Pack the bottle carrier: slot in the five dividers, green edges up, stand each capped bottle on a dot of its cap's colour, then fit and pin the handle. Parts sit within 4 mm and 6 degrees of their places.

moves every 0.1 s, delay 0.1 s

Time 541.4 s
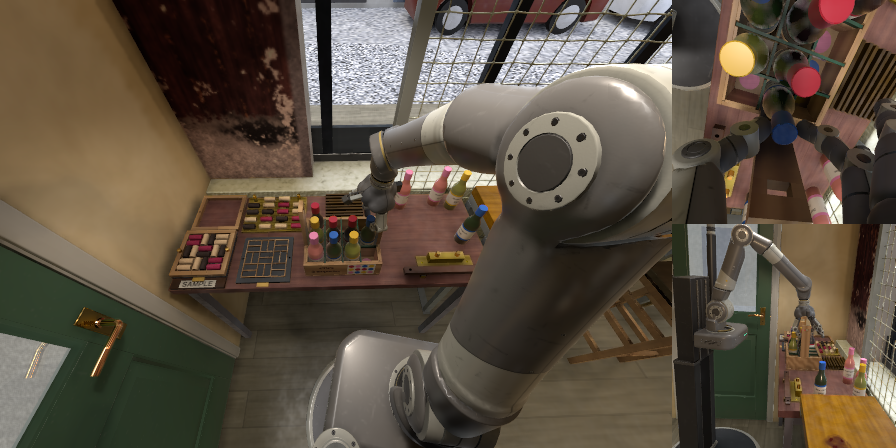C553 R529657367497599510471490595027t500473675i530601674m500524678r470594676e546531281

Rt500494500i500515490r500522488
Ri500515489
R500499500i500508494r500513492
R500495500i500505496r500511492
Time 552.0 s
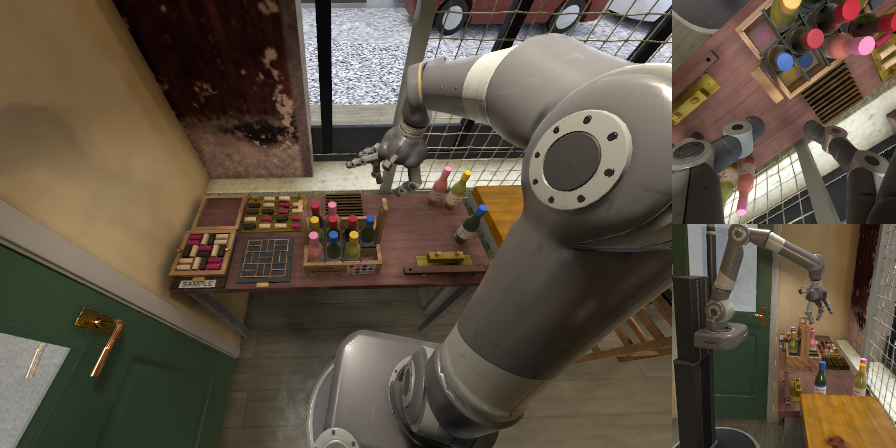C553 R546631378491599507423489563042t500466676i530625657m500532678r470625657e552531280

R551512497500503500500
R550512497500503500500
R550512498500503499500
R550512500500503499500
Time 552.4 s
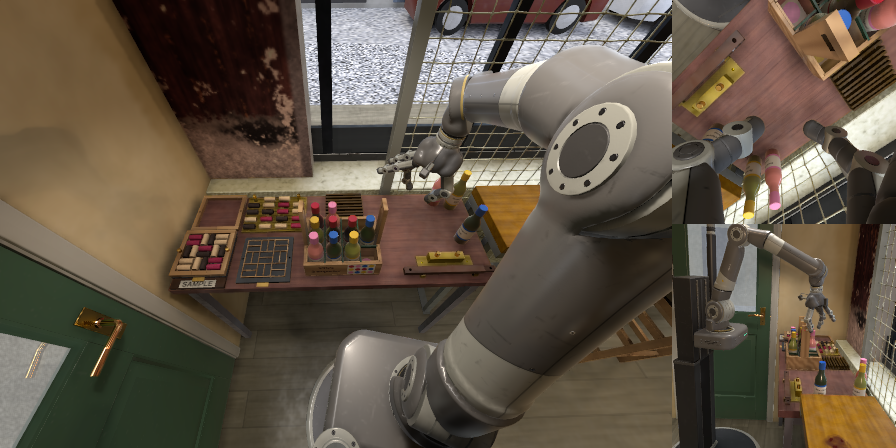C553 R569636376492599507426489566042t500466676i530625657m500532678r470625657e557532282

R551512500500503499500
R551512500500503500500
R550512501500504500500
R550512502501504499500
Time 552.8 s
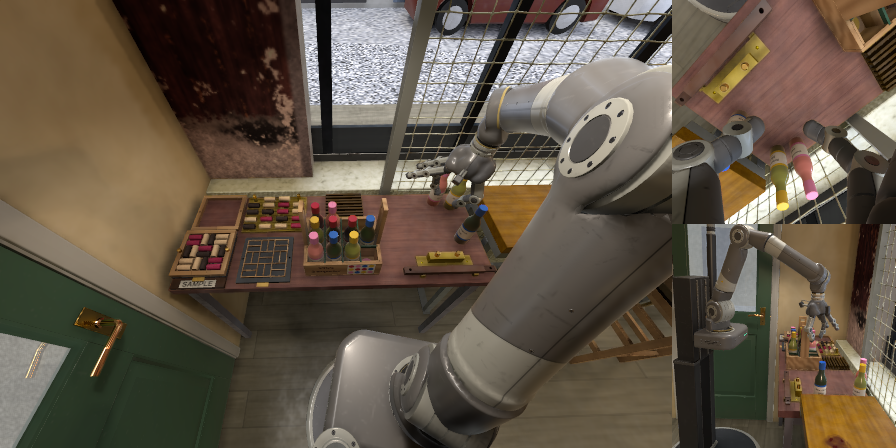C553 R592642376492599507429489570042t500466676i530625657m500532678r470625657e565535288

R550512504501503499500
R549511505500503499500
R543510507
R534508508500502500500
